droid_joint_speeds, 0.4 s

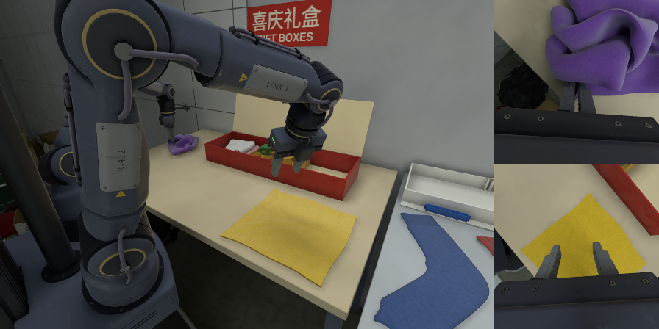R joints 13 6 -3 96 6 70 -84, 429 -292 160, 17 38 -91, 91 -41 0, 48. L joints 13 38 -20 66 -6 68 -58, 523 466 28, 0 0 -100, -52 -86 0, 5. Torso joints 364. Base. Camera -6 -614 433, 62 65 -44, 72 -70 -3

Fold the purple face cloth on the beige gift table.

[0.00, 0.00, 0.00, 0.00, 0.00, 0.00, 0.00, 0.56, -0.12, -0.16, -0.07, -0.09, 0.02, 0.27, 0.35, 0.97, 0.000, 0.000, 0.000, 0.000]
